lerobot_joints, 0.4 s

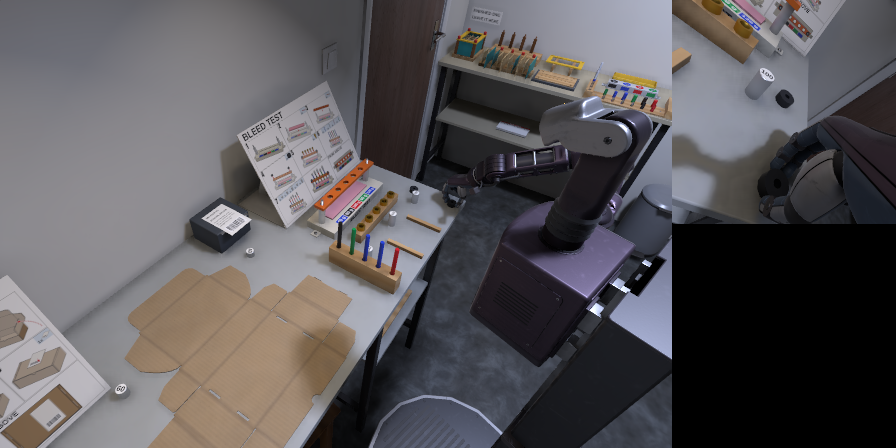R joints 98 83 -126 110 -129 34 -132, 447 -369 16, 0 0 -100, 100 2 0, 25, tips 13 18 104, 20 54 106, 5 57 105, -8 34 55, -18 33 50. Torso joints 711. Base. Camera -57 574 843, 54 -49 -69, -65 -76 3
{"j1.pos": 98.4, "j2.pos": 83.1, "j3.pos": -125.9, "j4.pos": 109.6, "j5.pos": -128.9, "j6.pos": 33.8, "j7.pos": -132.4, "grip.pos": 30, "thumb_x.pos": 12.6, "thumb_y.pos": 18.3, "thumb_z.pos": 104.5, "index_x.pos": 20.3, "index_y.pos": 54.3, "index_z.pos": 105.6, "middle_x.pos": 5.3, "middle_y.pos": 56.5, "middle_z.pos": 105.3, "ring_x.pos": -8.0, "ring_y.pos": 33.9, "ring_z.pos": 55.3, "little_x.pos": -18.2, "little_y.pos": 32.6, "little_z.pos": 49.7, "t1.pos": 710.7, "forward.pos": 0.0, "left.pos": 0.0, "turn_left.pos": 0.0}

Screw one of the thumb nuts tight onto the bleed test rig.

{"j1.pos": 98.4, "j2.pos": 83.1, "j3.pos": -125.9, "j4.pos": 109.6, "j5.pos": -128.9, "j6.pos": 33.8, "j7.pos": -132.4, "grip.pos": 9, "thumb_x.pos": 13.6, "thumb_y.pos": 28.8, "thumb_z.pos": 102.4, "index_x.pos": 19.3, "index_y.pos": 51.2, "index_z.pos": 103.6, "middle_x.pos": 5.4, "middle_y.pos": 50.7, "middle_z.pos": 103.2, "ring_x.pos": -8.0, "ring_y.pos": 33.8, "ring_z.pos": 52.0, "little_x.pos": -17.2, "little_y.pos": 33.6, "little_z.pos": 47.7, "t1.pos": 710.7, "forward.pos": -0.1, "left.pos": 0.1, "turn_left.pos": 0.0}
